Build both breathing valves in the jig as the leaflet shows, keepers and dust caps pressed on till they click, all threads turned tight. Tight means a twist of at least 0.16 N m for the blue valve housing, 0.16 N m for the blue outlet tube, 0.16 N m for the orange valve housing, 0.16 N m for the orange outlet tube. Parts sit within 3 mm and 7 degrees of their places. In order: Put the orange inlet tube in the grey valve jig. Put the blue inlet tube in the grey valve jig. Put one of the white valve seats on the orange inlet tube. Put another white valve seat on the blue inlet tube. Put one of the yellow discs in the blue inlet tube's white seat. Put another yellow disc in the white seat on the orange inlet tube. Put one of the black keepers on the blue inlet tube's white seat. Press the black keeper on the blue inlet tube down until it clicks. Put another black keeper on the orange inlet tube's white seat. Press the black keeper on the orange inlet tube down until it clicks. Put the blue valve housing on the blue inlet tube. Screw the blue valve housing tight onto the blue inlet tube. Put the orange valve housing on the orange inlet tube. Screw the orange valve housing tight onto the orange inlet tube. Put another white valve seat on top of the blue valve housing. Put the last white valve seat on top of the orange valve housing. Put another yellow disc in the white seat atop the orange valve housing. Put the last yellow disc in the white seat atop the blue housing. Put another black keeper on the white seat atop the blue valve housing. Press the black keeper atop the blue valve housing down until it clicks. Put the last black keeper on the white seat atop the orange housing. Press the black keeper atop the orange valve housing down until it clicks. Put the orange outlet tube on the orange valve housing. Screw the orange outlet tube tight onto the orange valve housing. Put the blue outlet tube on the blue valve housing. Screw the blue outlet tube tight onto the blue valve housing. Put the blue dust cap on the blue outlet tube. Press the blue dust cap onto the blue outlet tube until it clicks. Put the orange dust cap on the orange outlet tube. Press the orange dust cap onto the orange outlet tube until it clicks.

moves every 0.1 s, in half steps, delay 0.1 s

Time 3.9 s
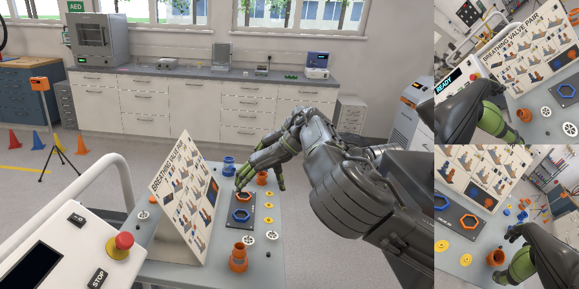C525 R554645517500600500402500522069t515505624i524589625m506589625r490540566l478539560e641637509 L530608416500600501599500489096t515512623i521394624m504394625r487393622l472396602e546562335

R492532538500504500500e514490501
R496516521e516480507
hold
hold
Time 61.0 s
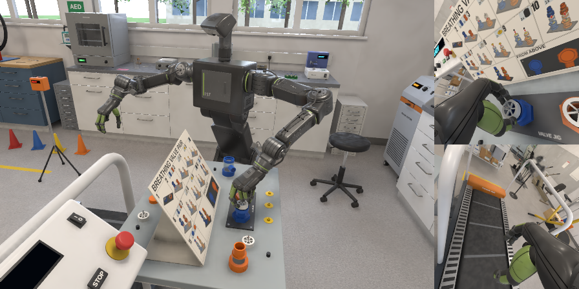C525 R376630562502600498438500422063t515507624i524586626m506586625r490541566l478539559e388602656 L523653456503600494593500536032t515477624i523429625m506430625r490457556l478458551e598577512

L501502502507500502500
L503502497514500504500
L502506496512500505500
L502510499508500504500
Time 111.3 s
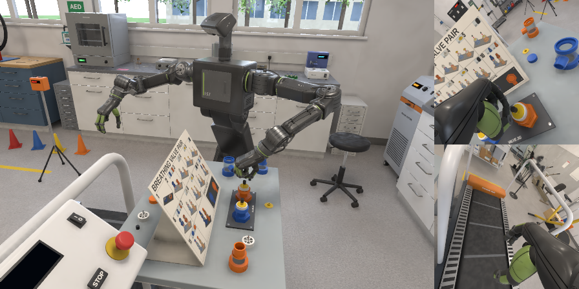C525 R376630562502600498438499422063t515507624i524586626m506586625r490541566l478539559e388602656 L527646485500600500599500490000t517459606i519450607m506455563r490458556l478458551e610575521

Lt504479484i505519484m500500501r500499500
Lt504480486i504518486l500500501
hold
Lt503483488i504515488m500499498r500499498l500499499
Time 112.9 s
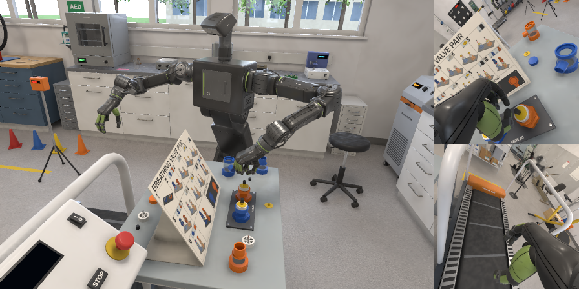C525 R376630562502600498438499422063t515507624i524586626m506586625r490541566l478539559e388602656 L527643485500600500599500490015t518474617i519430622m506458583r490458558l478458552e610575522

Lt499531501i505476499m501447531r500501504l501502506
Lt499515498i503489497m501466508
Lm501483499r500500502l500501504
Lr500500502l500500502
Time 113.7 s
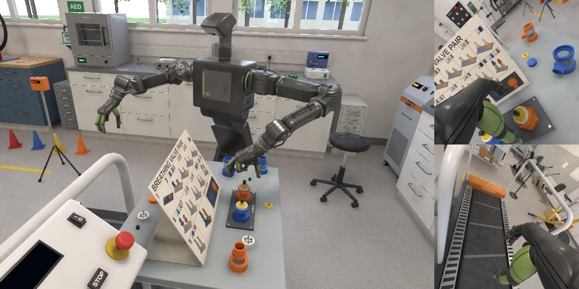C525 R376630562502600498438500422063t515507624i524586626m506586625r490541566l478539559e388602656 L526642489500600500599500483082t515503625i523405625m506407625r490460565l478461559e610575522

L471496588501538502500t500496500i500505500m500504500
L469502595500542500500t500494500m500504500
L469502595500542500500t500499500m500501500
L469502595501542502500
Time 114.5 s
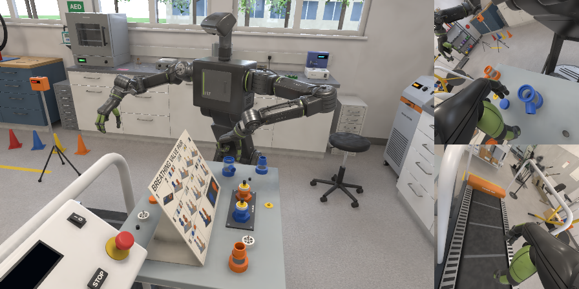C525 R376630562502600498438500422063t515507624i524586626m506586625r490541566l478539559e388602656 L513642528500600499571500430068t515494624i523411625m506411625r490460566l478461559e599575512

L489498543501518502500
L495498519
hold
hold
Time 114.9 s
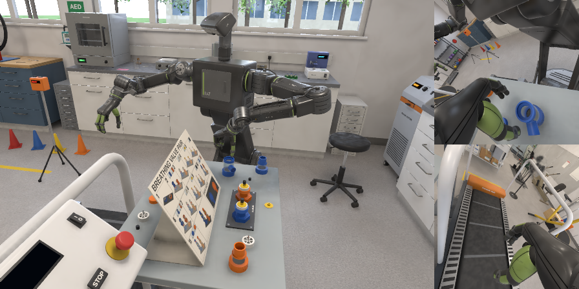C525 R376630562502600498438500422063t515507624i524586626m506586625r490541566l478539559e388601656 L510642535500600500563500422068t515494624i523411625m506411625r490460566l478461559e596574510

L503498500500500500500
hold
L505502503
L512514508
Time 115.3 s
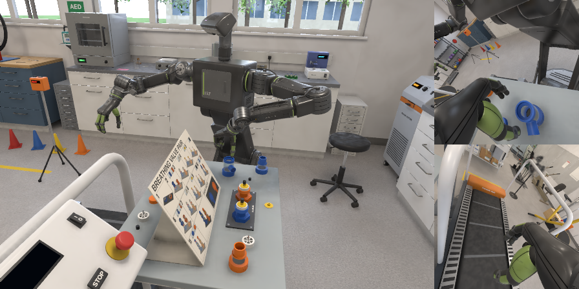C525 R376630562502600498438500422063t515507624i524586626m506586625r490541566l478539559e388601656 L511643535500600500563500422068t515494624i523411625m506411625r490460566l478461559e596575510

L519528513t500495500i500505500m500505500
L519534510
L514534507i500505500m500505500
L507530505t500496500i500504500m500504500
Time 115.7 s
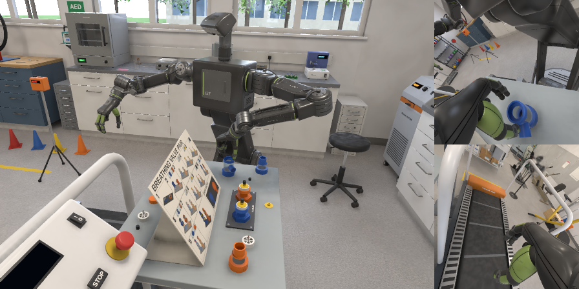C525 R376630562502600498438499422063t515507624i524586626m506586625r490541566l478539559e388601656 L514650537500600500563500422059t515490624i523416625m506417625r490460566l478461559e598577512

L503524503t500496500i500502500m500502500
L501512502t500499500
Lt500497500i500502500m500503500
Lt500490499i500506500m500506499r500500498l501500498
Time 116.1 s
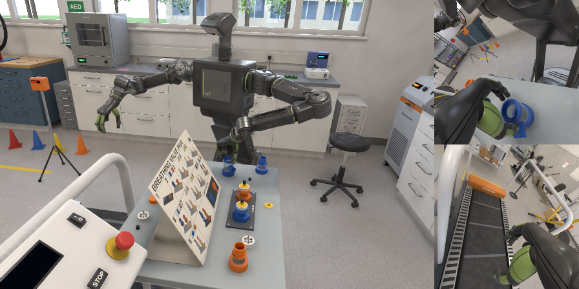C525 R376630562502600498438500422063t515507624i524586626m506586625r490541566l478539559e388601656 L514653538500600500563500422054t515488624i523418625m506419625r490460566l478461559e597579511

Lt501489499i500506500m500507499r500500497
Lt501484498i500509499m500509498l501500497
Lt501486498i499509499m500508499r500500497
Lr500500497l500500498
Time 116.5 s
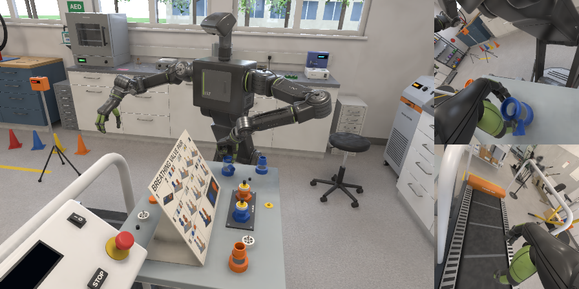C525 R376630562502600498438500422063t515507624i524586626m506586625r490541566l478539559e388601656 L514653538500600500563500422043t515481624i524423625m506424625r490460562l479460557e597579511

Lt501484497i499511499m500509499l500500498
Lt501483497m500509498r500500497l500500498
Ll500499498
hold
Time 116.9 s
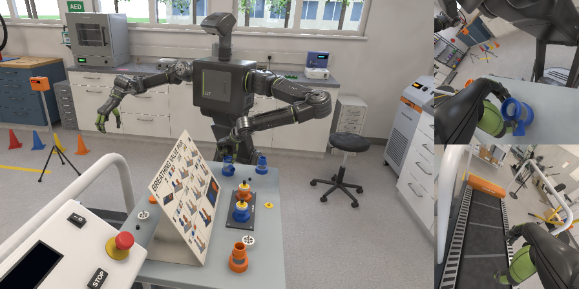C525 R376630562502600498438500422063t515507624i524586626m506586625r490541566l478539559e388601656 L514653538500600500563500422042t515482624i524424626m506425625r491460559l479460554e597579511

Lr499499498l500499498
L501490502
L501468502
L503440500t502482496r500499499l500499499
Re500502500 L500414497e515468509
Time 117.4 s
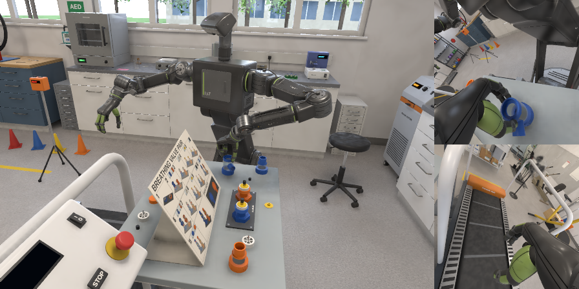C525 R376630562502600498438500422063t515507624i524586626m506586625r490541566l478539559e388601656 L514648538500600500563500422042t515482624i524424626m506425625r490459557l478459552e599577512

L501404486502496499500e520464512
L504414458502484499500r500499499l500500499
L509436428500474500500
L512464407500468500500
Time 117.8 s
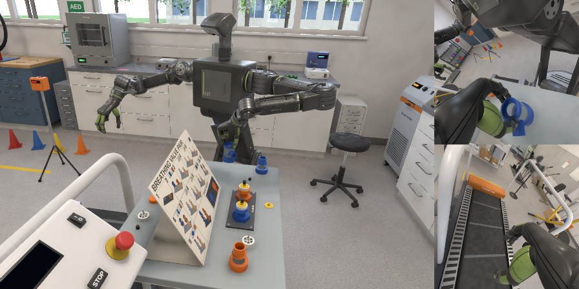C525 R376630562502600498438499422063t515507624i524586626m506586625r490541566l478539559e388602656 L515630531500600500569500427042t515482624i524424626m506425625r490458556l478458551e604571516

L513486396500464500500
L514494393500462500500
L512494395499462498500
L512494395499464498500e495490497
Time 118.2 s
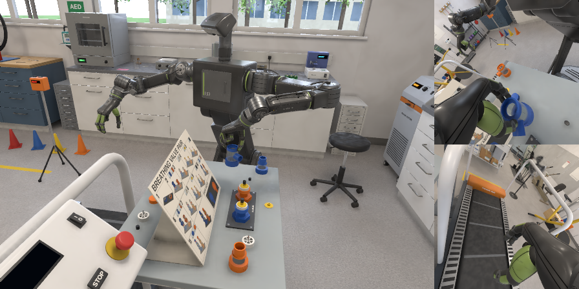C525 R376630562502600498438500422063t515507624i524586626m506586625r490541566l478539559e388602656 L517626508499600501586501449042t515482624i524424626m506425625r490458556l478458551e606572518

L512492395497464500500
L512492395497462500500
L510494396499462498500
L510494396497464500500
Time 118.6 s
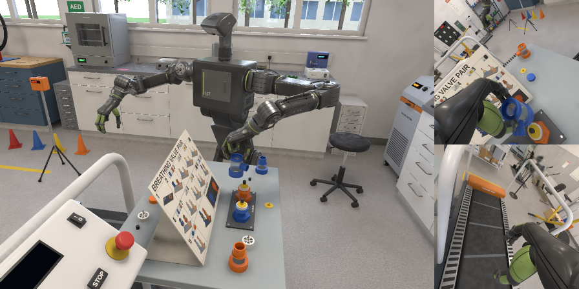C525 R376630562502600498438499422063t515507624i524586626m506586625r490541566l478539559e388601656 L520625485500600500597500475042t515482624i524424626m506425625r490458556l478458551e604570516

L512492395497464500500
L512492395497464500500
L511496403498466501500e465490477
L510510427498474501500e472496482
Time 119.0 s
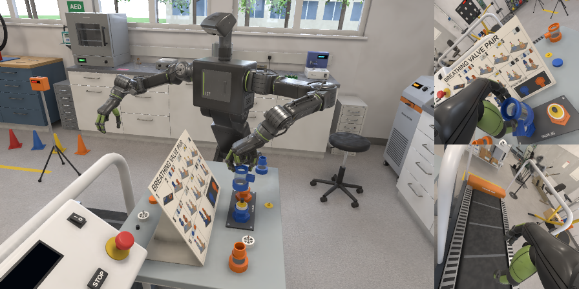C525 R376630562502600498438500422063t515507624i524586626m506586625r490541566l478539559e388602656 L522624459499600500600501505042t515482624i524424626m506425625r490458556l478458551e598569512

L506518454497482500500
L503514482
L500502497499498498500
hold
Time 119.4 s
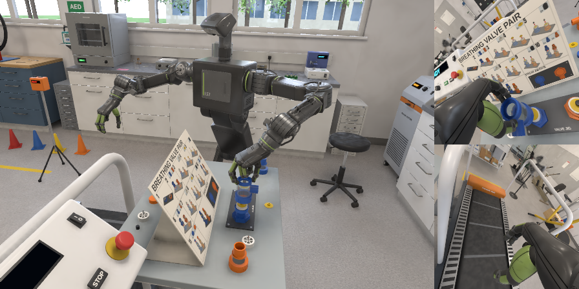C525 R376630562502600498438499422063t515507624i524586626m506586625r490541566l478539559e388602656 L523627452500600500599500513042t515482624i524424626m506425625r490458556l478458551e595570510

hold
L500506513
L499514521501500502500
L499516521
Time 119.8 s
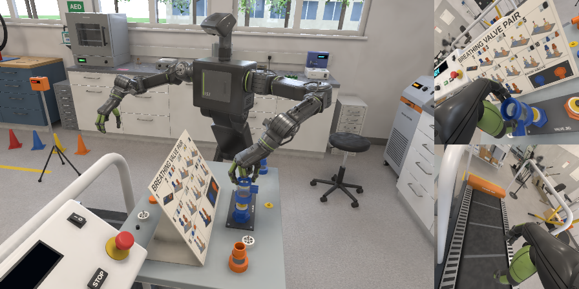C525 R376630562502600498438500422063t515507624i524586626m506586625r490541566l478539559e388602656 L523628454500600500599500513042t515482624i524424626m506425625r490458556l478458551e596571511

L501516514503502500500
L502522509
L501528504
L501522502
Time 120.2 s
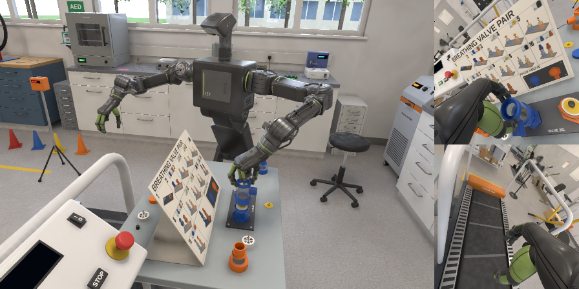C525 R376630562502600498438499422063t515507624i524586626m506586625r490541566l478539559e388602656 L523633456500600501599500512042t515482624i524424626m506425625r490458556l478458551e596573511

L501512502
L501508502
L500510503t503482497i499510498r500499500
L500512503
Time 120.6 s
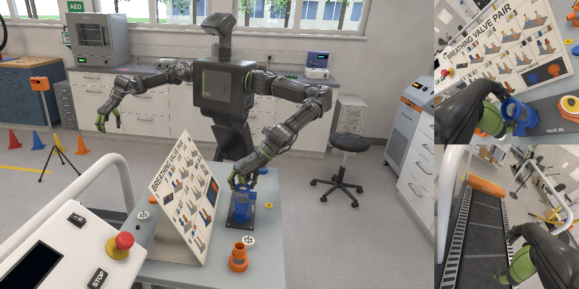C525 R376630562502600498438500422063t515507624i524586626m506586625r490541566l478539559e388602656 L523637456500600501599500512042t515482624i524424626m506425625r490458556l478458551e596574511

L501512502
hold
hold
hold
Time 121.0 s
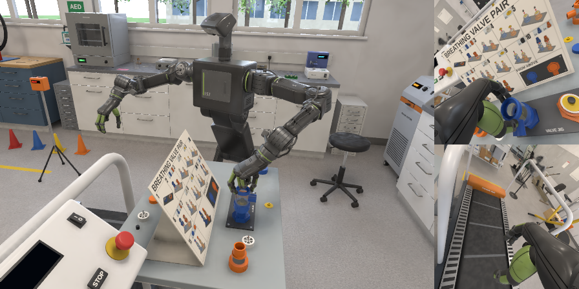C525 R376630562502600498438500422063t515507624i524586626m506586625r490541566l478539559e388602656 L523639456500600501599500512042t516482624i524424626m506426625r490457556l478458551e596574510

L498498501500542500500
L498498501500584500500e430512462
L496498501501598502500
L496498501500600500500t500482496m500507498
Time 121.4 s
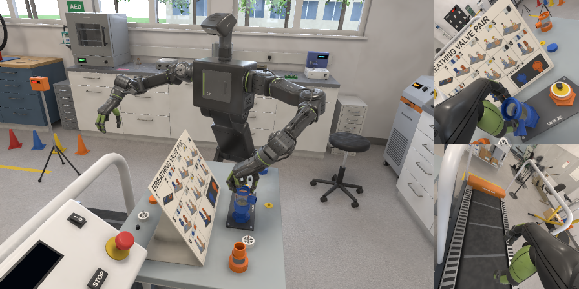C525 R376630562502600498438499422063t515507624i524586626m506586625r490541566l478539559e388602656 L522639456500600501593500464042t517482625i524424626m506426625r490457556l478458551e584577504

L497498503500602500500
L500498503500602500500e363510475
L501498504499600498500
L500496503499594498500t499487498i499508499m500505499
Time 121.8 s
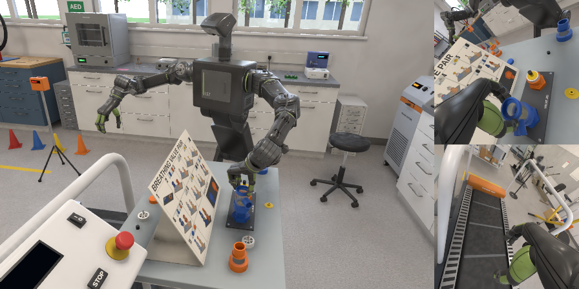C525 R376630562502600498438500422063t515507624i524586626m506586625r490541566l478539559e388601656 L522639456500600501543500410042t517482624i524424626m506426625r490457556l478458551e557579499

L501496504500560497500t500496500i500503500m500502500
Lt500501500i500499500m500499500
Lt500503500i500497500m500497500
Lt500504500i500495500m500495500
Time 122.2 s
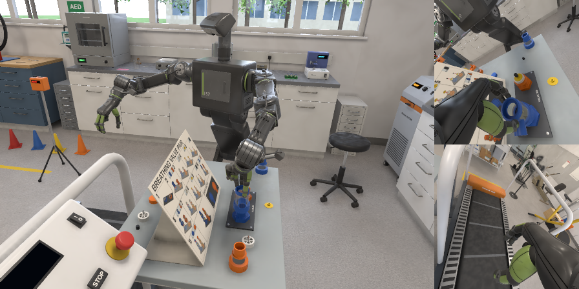C525 R376630562502600498438500422063t515507624i524586626m506586625r490541566l478539559e388601656 L521639456501600501518500402046t517484625i524422626m506424625r490457556l478458551e546581499

Lt499506500i500494500m500493500r500502503l501501504
Lt499504500i500496500m500495500r500503504l500501503
Li500499500r500502507l501502506
Lt499500500r500500504l500501503
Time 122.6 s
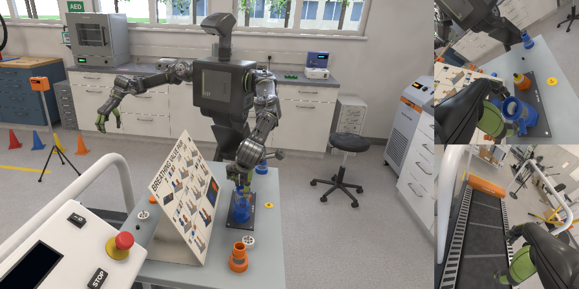C525 R376630562502600498438500422063t515507624i524586626m506586625r490541566l478539559e388601656 L522639456501600500518500402057t516489625i524417626m506418625r490460560l478460554e546581499

Lr500500503l500500503
L503498503500494500500r500500502l500500502
L503498503498456501500r500501503
L504500502497414500500r500500502e622488501
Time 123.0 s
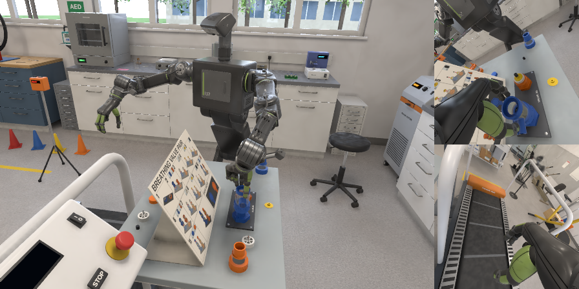C525 R376630562502600498438500422063t515507624i524586626m506586625r490541566l478539559e388601656 L521640456502600500531500405056t516489625i524417626m506418625r490460564l478460558e552580499

L507498502498394501500r500500502l501500501
L505498503498390501500e637482525
L503496503497390503500
L500496503497390503500
